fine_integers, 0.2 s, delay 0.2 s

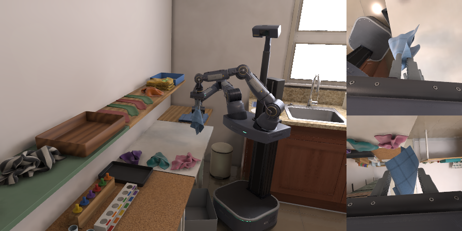R 325 -322 954, 53 73 -44, -81 59 0, 54. L 423 -207 1092, 0 0 -100, 51 -86 0, 10. Base. Camera 1540 1276 1670, -49 -81 -33, -86 52 1
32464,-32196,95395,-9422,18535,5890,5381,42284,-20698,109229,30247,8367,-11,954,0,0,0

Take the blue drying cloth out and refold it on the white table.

32687,-30747,95555,-9439,18623,5899,5380,42570,-21020,109118,31148,3685,3,496,7,-12,6
